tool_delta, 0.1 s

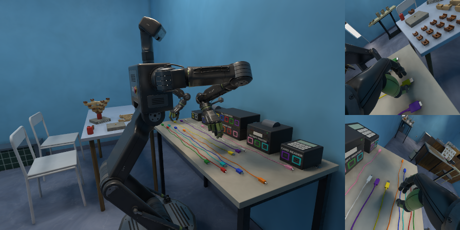R 226 348 930, 13 99 -5, 20 -7 -98, 23, tips 15 28 124, 24 66 125, 6 66 125, -10 40 66, -21 39 59. L -4 413 1536, -6 99 13, 92 0 39, 27, tips 15 -25 124, 24 -67 125, 6 -67 125, -10 -40 66, -21 -39 60. Base. Camera 444, -1 24 97, 100 5 0

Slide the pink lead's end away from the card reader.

R500500500t500500500i500500499m500500500r500500500l500500500 L487499488502500490499t500500500i500500500m500501500r500500500l500500500 B500500500
